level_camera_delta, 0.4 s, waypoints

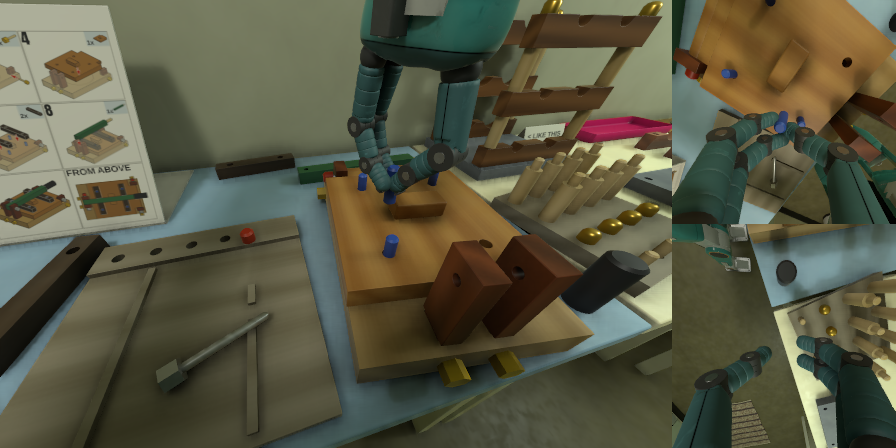R 378 82 137, 0 100 4, -3 -4 100, 27, tips 0 -22 146, 12 22 147, -12 22 146. L 53 100 190, -2 100 8, 63 7 -77, 0, tips 0 8 144, 12 -14 147, -12 -1 143. Base. Head 0 40. Camera 243, 0 64 77, 100 0 0

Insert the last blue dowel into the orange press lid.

R500500500500500500501t500500500i500500500m500500500 L598512481504502499500t500490495i500516493m500504498 E501500
